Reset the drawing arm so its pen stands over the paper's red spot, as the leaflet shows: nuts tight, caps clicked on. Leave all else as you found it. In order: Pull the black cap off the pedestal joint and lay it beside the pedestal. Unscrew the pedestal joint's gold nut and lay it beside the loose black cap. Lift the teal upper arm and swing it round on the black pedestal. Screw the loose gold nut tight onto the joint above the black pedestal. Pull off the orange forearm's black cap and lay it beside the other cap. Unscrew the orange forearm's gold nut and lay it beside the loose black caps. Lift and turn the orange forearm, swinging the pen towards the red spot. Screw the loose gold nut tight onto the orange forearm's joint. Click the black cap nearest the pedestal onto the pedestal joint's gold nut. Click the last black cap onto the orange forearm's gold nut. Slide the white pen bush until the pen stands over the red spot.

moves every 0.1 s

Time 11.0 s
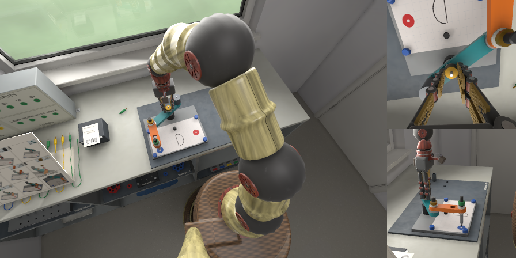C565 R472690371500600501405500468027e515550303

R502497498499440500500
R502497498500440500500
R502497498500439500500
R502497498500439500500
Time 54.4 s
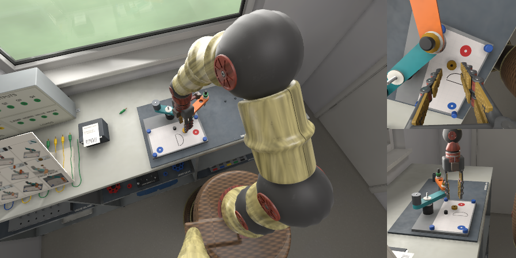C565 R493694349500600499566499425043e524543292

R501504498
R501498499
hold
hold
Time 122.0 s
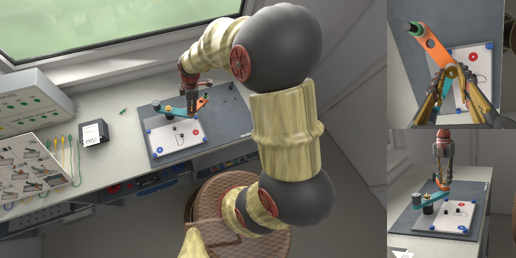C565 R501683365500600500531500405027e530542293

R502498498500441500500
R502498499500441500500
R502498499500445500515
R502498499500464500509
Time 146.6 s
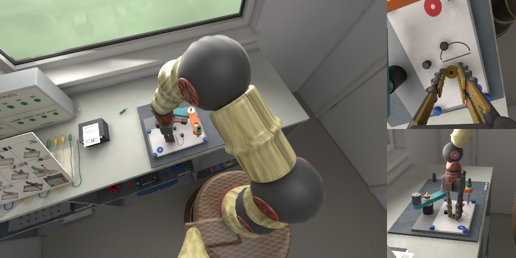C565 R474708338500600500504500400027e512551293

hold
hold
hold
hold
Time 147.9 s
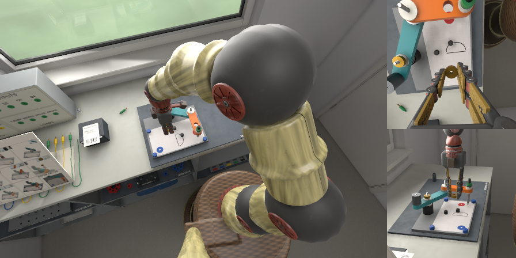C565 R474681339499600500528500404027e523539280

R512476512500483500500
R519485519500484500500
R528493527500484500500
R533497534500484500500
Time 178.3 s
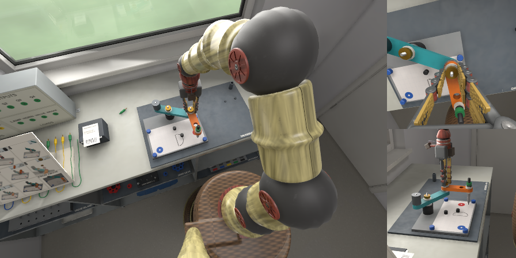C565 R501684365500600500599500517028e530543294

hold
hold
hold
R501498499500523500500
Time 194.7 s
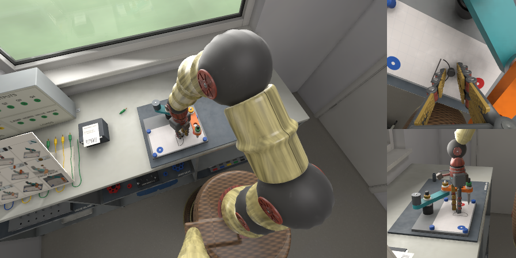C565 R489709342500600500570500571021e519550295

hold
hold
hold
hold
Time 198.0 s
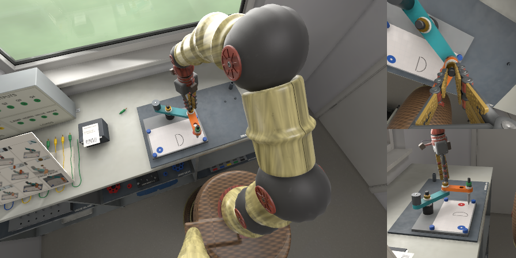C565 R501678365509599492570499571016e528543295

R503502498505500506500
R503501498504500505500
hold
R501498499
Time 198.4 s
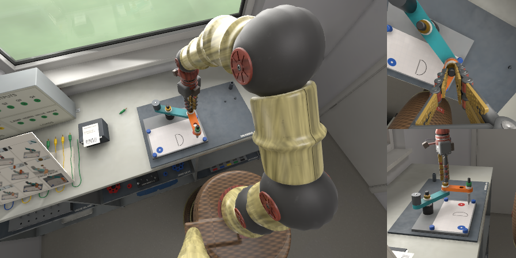C565 R501679365502600498570500571016e530542292

hold
hold
R501502499502500501500
R502505499503500502500
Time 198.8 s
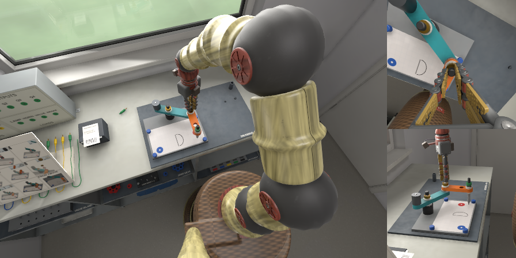C565 R501679365502600497570500571016e530542292

R502507498502500502500
R502508498
hold
hold
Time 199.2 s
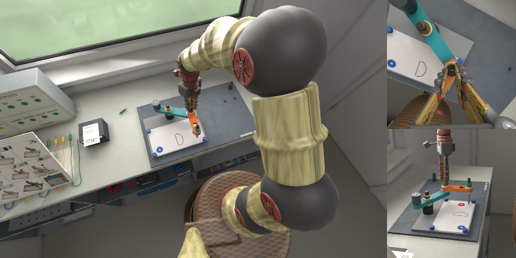C565 R501680366500600500570500571016e530542293

R501502498
R501497498
R501496498
hold
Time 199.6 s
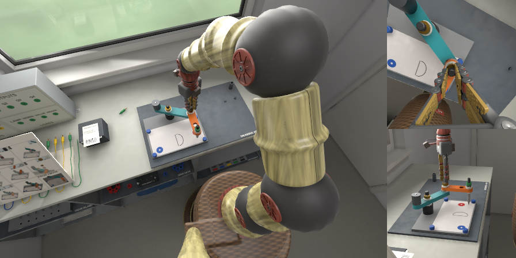C565 R501680365500600499570500571016e531541291

hold
hold
R501498498500500500516
hold
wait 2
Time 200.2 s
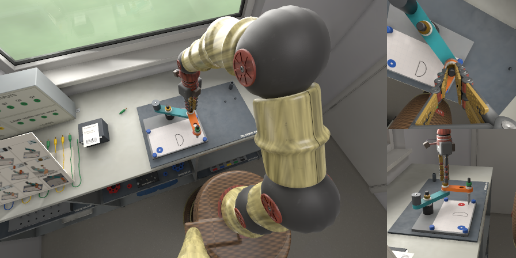C565 R501680365500600500570500571016e531541291

hold
hold
hold
R502499500
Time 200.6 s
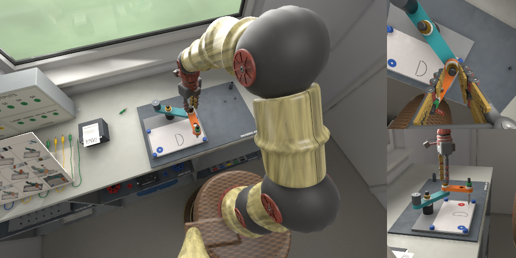C565 R501680365500600500570500571032e531541291

R502497500
R502487499
R501476497500500500510
R503472491
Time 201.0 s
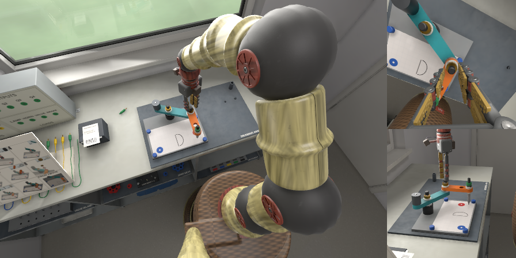C565 R501676364500600500570500571032e532540288

R506476482
R511485468
R515493457
R517498453
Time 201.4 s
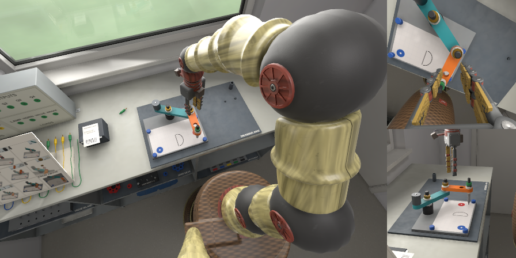C565 R504669356500600500570500571042e537535277

R515499456
R512499464
R509499473
R506499486
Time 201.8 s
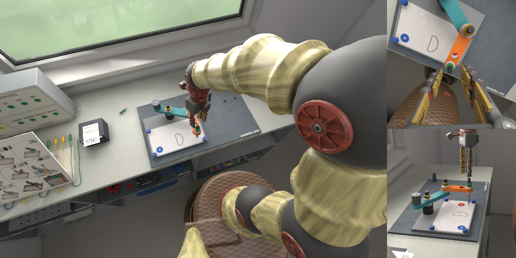C565 R508669340500600500570499571042e541532266

hold
hold
hold
hold
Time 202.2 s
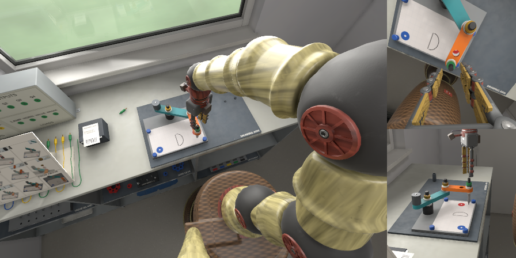C565 R509670338501600500570500571042e541532265

R501510498
R501522498
R501531498
R500530500501500501477
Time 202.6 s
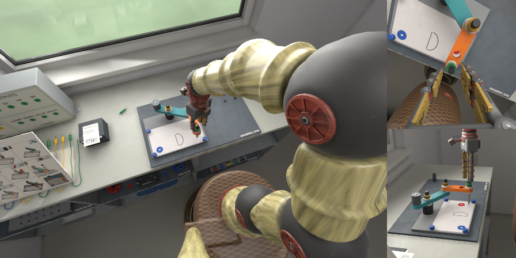C565 R509677338501600499570500571042e539534270

R500525499
R501517498
R501507498
R502501499500500500500
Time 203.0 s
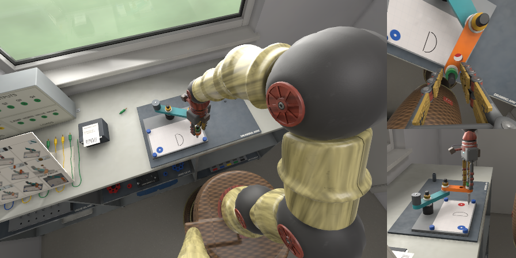C565 R509685338500600500570500571037e537537275

hold
hold
hold
hold
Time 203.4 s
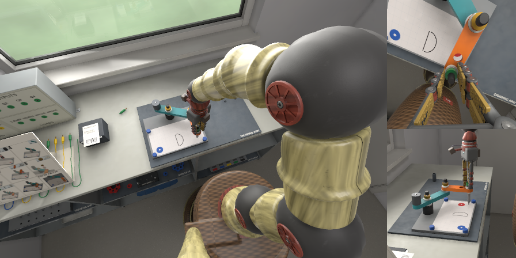C565 R509685338500600500570500571028e537537275

hold
R501489499
R501479499
R501466499
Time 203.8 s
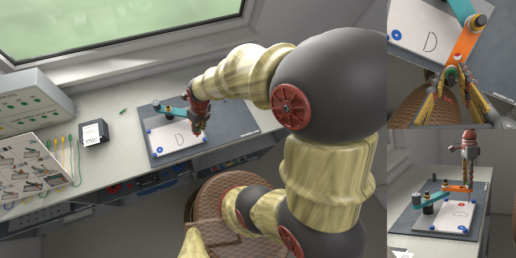C565 R509682338500600500570500571027e538535272

R501459499
R501455499
R500457499
R500464500
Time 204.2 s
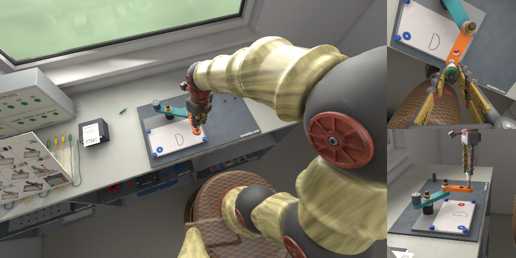C565 R509666338500600500570500571027e542531262

R501473500
R501485499
R501493499
hold
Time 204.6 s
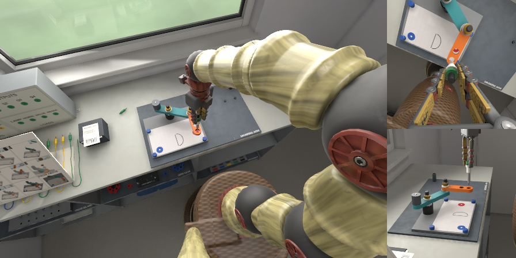C565 R509659338500600500570500571027e544530259

hold
R498498509
R495499519
R494504523
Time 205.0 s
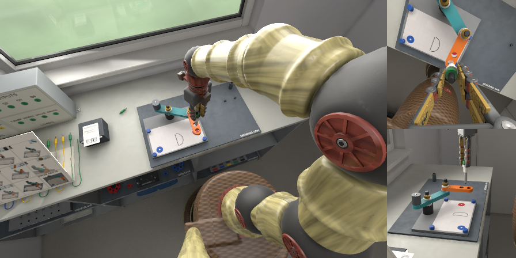C565 R507659342500600500570500571027e542531263

R496512517
R499521508
R500527501501500500500
R500528499498500497500
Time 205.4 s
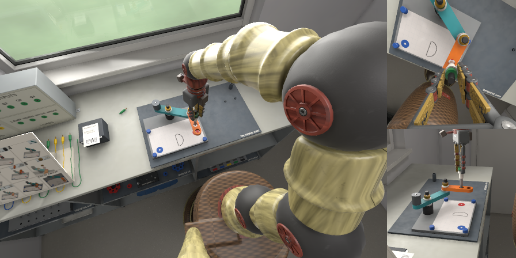C565 R506668346501600499570500571027e539533271

R498525501496500495500
R497521503494500493500
R498517502494500494500
R500509500496500496500
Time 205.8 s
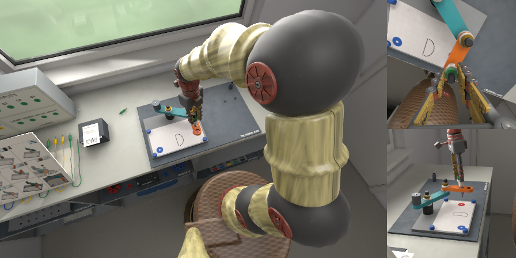C565 R505677347509599490570500571027e533537282

hold
hold
hold
hold
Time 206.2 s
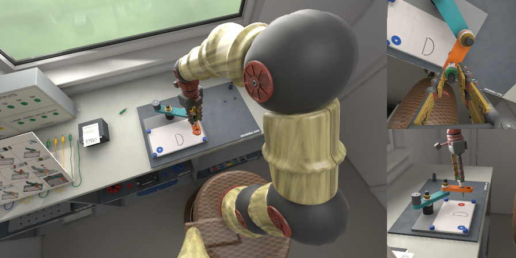C565 R505677347510599490570500571027e532538283

hold
R502501498
R503502497
R503503497
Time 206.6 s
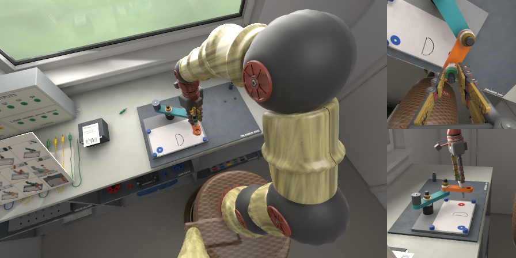C565 R506678347510599490570500571027e532538283

R502502498
R501502500
hold
R500499500501500501500
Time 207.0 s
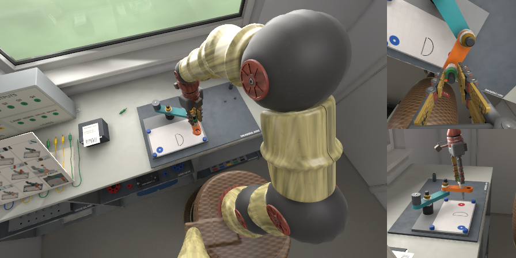C565 R506679347510599490570500571027e532538284

R499500497503500503500
R502500496505500505500
R504501497505500505500
R503501498503500504500
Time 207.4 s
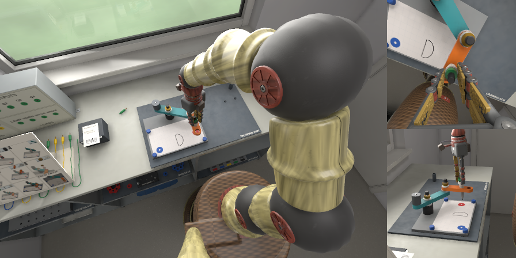C565 R506680346504600496570500571027e534537281

R502500499
hold
hold
R502503498502500502500
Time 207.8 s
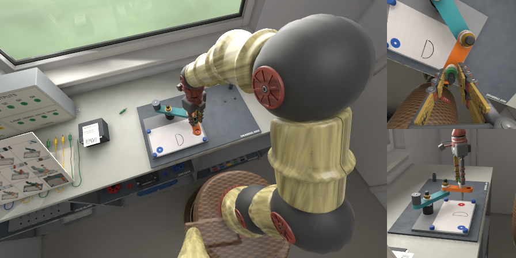C565 R506680346504600496570500571027e534537280

R503507497504500504500
R503509497
R502508498
R501506499
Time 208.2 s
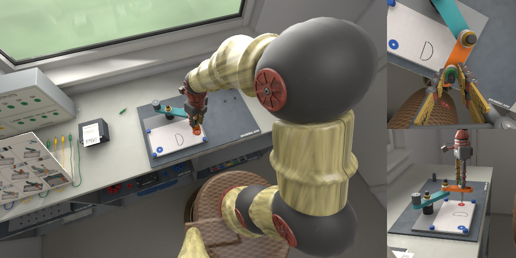C565 R506684346500600500570500571027e535538280

R501505499
hold
hold
R501499499500500500515
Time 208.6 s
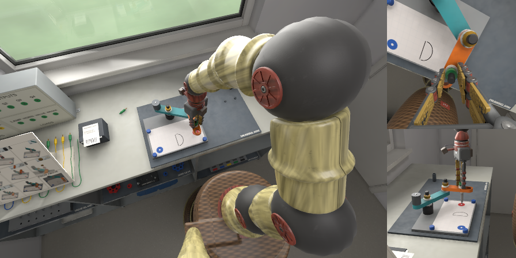C565 R507685346500600500570500571027e534538281

R501499499
hold
hold
hold
R501499499
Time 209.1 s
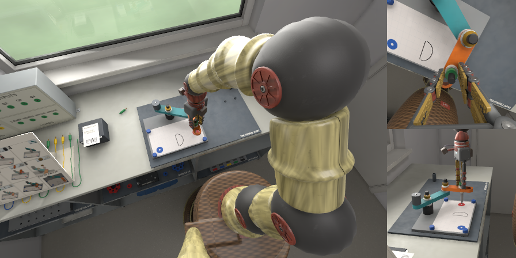C565 R507685346501600499570500571036e534538281

hold
hold
R501497499
R501488499
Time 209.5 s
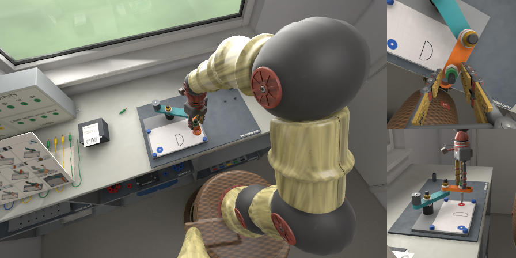C565 R507685346501600499570500571043e534538281

R501476499501500501508
R502463499
R503457496500500500500
R505457491
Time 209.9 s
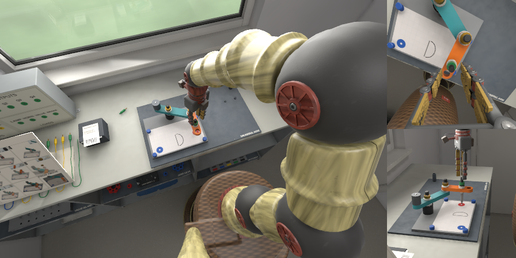C565 R507673345500600501570500571043e538534273

R507463484
R512469473
R515472465
R517476463
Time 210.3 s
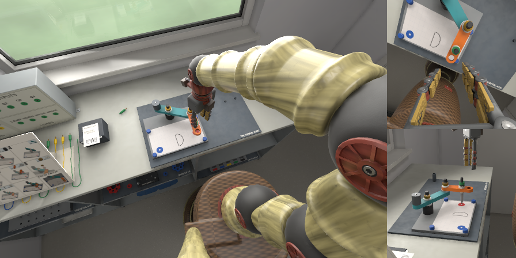C565 R511659334500600501570499571050e545530257

R515480468
R511485476
R508489483
R505494491
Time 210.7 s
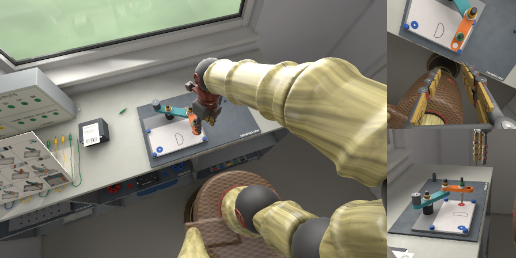C565 R514654327500600501570499571051e550529245

R503497496
hold
hold
hold
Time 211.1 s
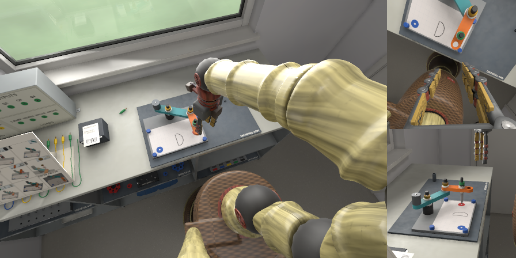C565 R515654326500600500570500571050e551529244

hold
hold
hold
hold
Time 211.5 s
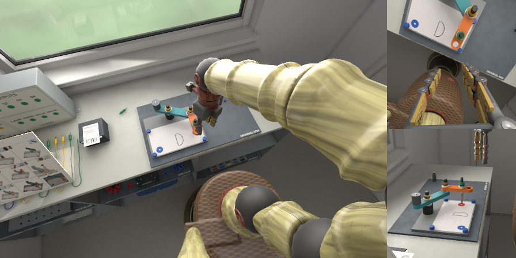C565 R515654326500600500570500571050e551529244

hold
hold
hold
hold
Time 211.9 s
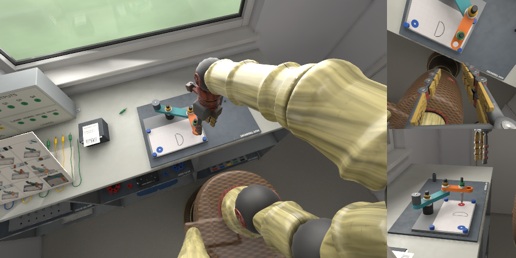C565 R515654326500600500570500571050e551529244

done
